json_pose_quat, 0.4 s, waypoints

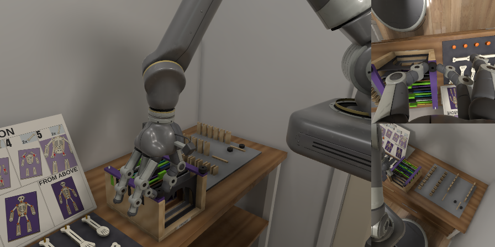R 349 368 157, 0 3 -100, -3 100 3, 17, tips 0 -23 175, 30 95 176, 0 18 177, -30 94 177. Base. Camera -159 740 559, 70 -62 -35, -65 -76 4
{"arm": {"position": [0.349, 0.368, 0.157], "rotation": [0.001, -0.014, 1.000, 0.017], "gripper": 0.017, "thumb": [0.000, -0.023, 0.175], "index": [0.030, 0.095, 0.176], "middle": [0.000, 0.018, 0.177], "ring": [-0.030, 0.094, 0.177]}, "base": [0.000, 0.000, 0.000]}

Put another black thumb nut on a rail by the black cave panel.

{"arm": {"position": [0.351, 0.368, 0.156], "rotation": [0.008, 0.436, 0.900, 0.015], "gripper": 0.002, "thumb": [0.000, -0.006, 0.168], "index": [0.030, 0.094, 0.176], "middle": [0.000, -0.008, 0.165]}}
